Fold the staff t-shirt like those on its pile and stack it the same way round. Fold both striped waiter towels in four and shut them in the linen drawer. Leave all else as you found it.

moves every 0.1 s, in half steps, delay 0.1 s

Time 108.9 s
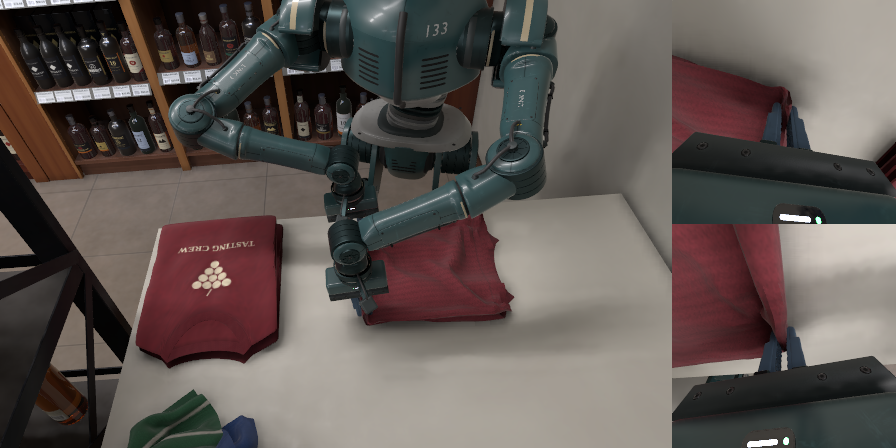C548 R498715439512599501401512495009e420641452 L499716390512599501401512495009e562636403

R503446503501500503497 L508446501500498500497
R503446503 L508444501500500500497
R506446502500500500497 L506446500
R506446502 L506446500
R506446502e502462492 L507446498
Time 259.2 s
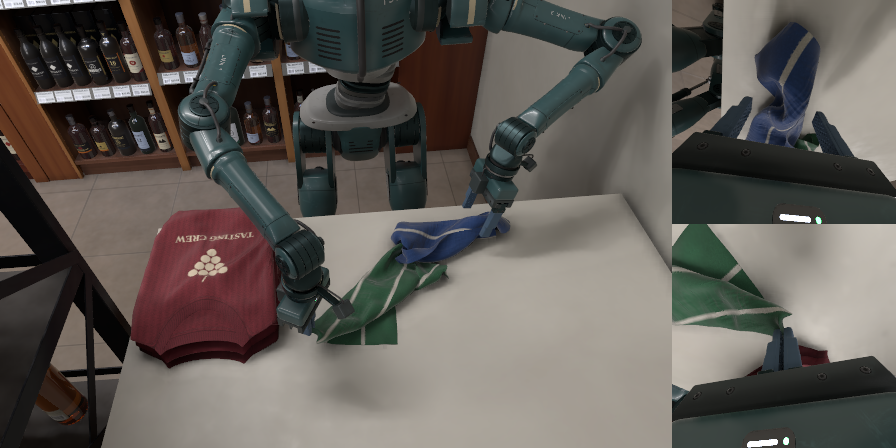C548 R471705372495600499459497409003e432628431 L562710442476597490522495403085e631636493

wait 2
R498500499501502498500 L502474501504502495500
R498498499502502494500 L506446500505504491500
R496498499500502494500 L504436499504504489500
R496500501500504494500 L506442502504504489500
R498500499 L504464501
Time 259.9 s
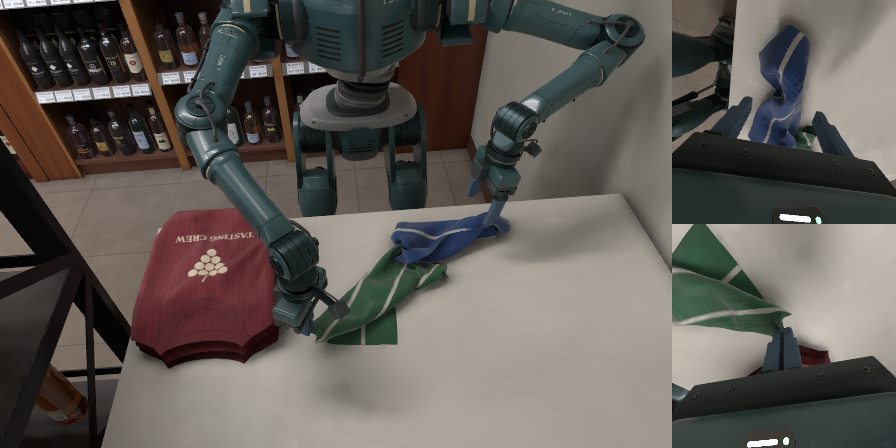C548 R470705372500600500457500410003e430628431 L563697442484598494518497402085e631633491

hold
hold
hold
L498500499
L497498497500500500492
R498500499 L492492485501500498500
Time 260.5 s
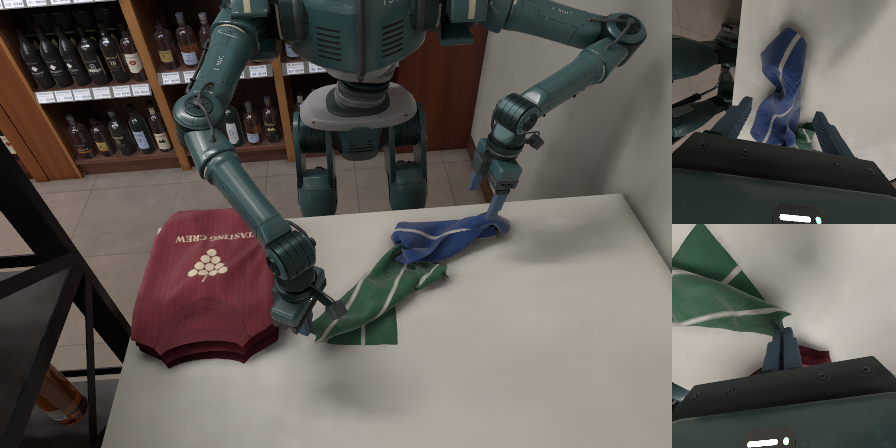C548 R470705371500600500457500410003e430628431 L563696441484598494518497402079e631632490

R496500501500502500500 L486484470501502496492e487504462
R494498500500504500500 L477474455502504494500
R494498500500506500500 L468466442502506492492
R492498499502506501500 L464464436503506490500
R492500499502506501500 L464464434501506490492
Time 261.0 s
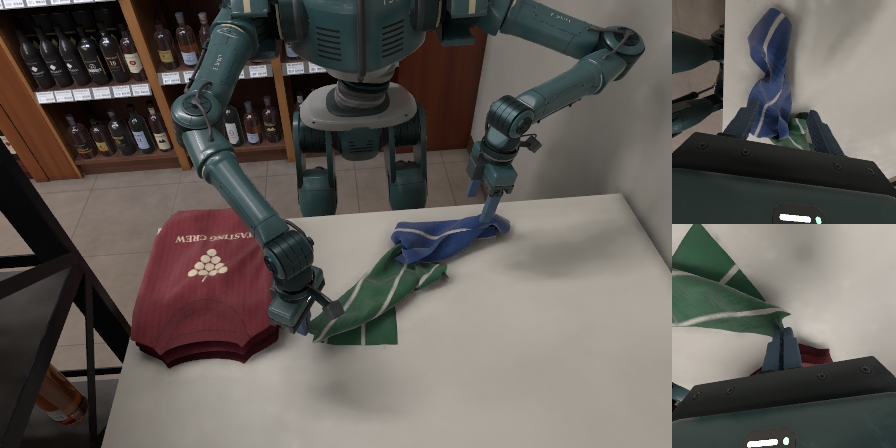C548 R469704371500600500454500411003e429628431 L557690430488599496515498401063e623635474

R494498500500504500500 L460474433501504492500
R494498500500504500500 L457486432502504494492
R494498500500504500500 L452500432502504494500
R494500500500504500500 L451512436501504496492
R494498500 L449518436501504498500
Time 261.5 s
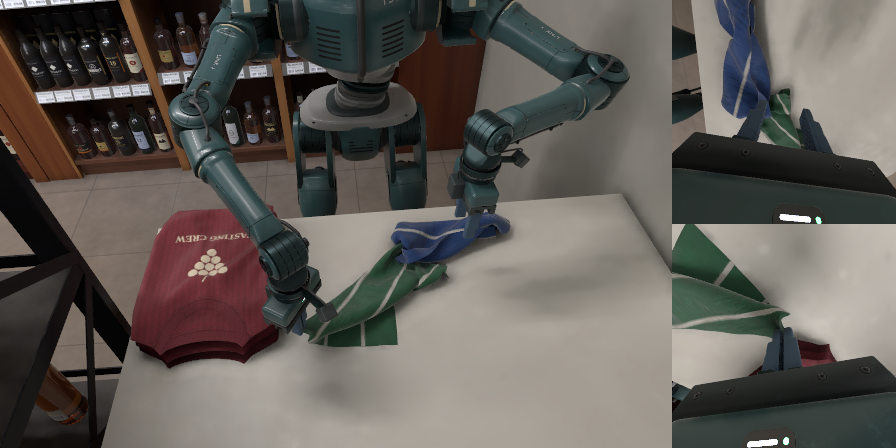C548 R467704371500600500450500413003e428627432 L545686412495600498510499401043e607637456

R494498498500504500500 L449518436499504497495
R494498498 L449518436499502497500
R494498500500504500500 L449518436501502498500
R494498500 L450520438501504498500
R494498500500502500500 L450520438499504497500
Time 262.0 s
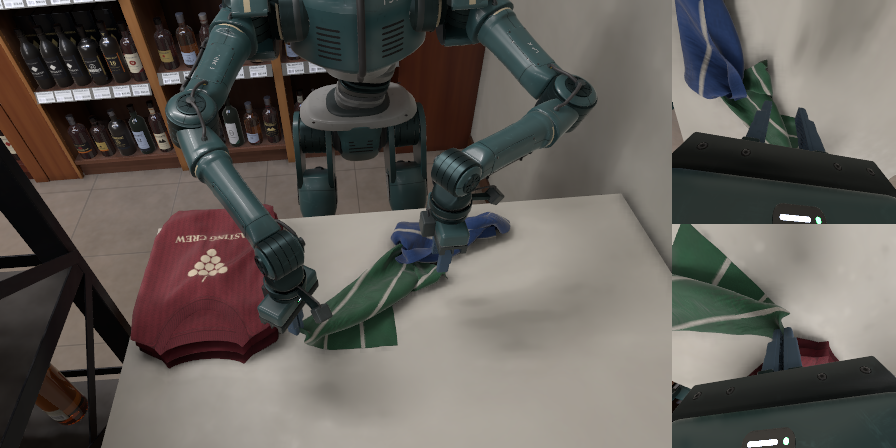C548 R465704371500600500447500415003e426627432 L532691395497600500507500400034e587638444

R494498500500504500500 L449518436499502497500
R494498500 L449518436499502497500
R496500499500502500500 L459516449501502498500
R498500499500502500500 L472510464501502498500
L487506481
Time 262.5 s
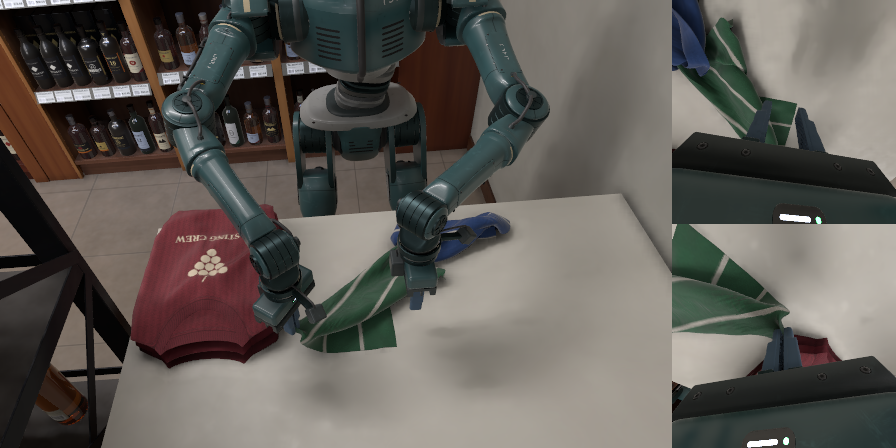C548 R464703371500600500445500416003e425627432 L519696379500600501505501400034e565636437

L495502494
hold
hold
L495510496
L487522494
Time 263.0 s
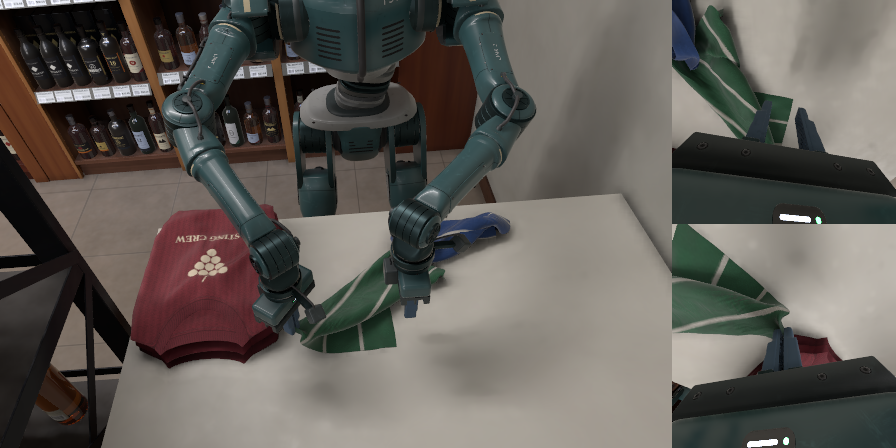C548 R464703371500600500445500416003e425627432 L517698378500600500505500400034e563636437

L478536491
L472544489498498499500
L472548489
L474548490
L480552491
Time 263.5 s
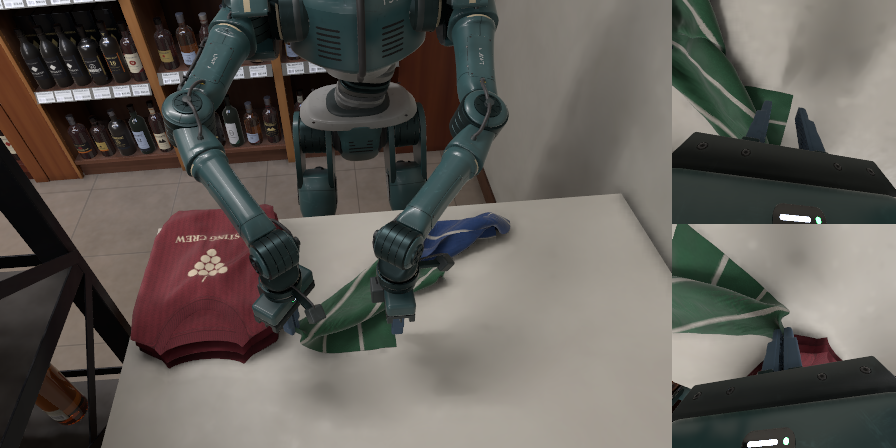C548 R464703371500600500445500416003e425627432 L510710375500600500505500400034e549639438

L489554494
L497546497
L500532500
L500516500
hold
